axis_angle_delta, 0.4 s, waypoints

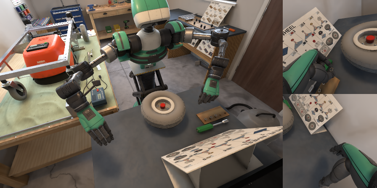R 584 -436 194, 0 0 -100, 89 46 0, 95, tips 15 -8 124, 21 102 126, 4 102 125, -12 103 122, -27 100 104. L 560 93 135, -9 -20 -98, -80 60 -5, 2, tips 15 -34 125, 16 -58 126, 7 -44 69, -10 -41 61, -22 -40 56. Base. Camera 939 -349 690, -70 20 -69, 34 94 -7

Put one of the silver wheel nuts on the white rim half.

right position: 0.0 0.0 0.0; gripper: 9.6; thumb: 0.0 -0.1 0.0; index: 0.0 0.1 -0.1; middle: 0.0 0.0 0.0; little: 0.0 0.1 -0.1
left position: -6.6 -15.0 2.3; rotation: -0.06 -0.01 -1.00 5.5; gripper: 0.0; thumb: 0.1 -0.5 -0.1; index: 0.1 0.5 -0.1; middle: 0.0 0.0 0.1; ring: 0.0 0.0 0.0; little: 0.0 0.0 0.0
base: 0.0 0.0 0.0
